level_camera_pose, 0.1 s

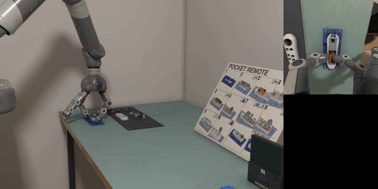R -212 379 1512, 0 99 -13, -93 -5 -36, 10, tips 0 -18 158, 30 122 159, 0 16 160, -30 122 159. Camera 404, 0 19 98, 100 1 0
R447595628500599487407495464010t500500500i500500500m500500500r500500500

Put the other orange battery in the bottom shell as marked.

R447595628500599487407495465010i500502498r500502498
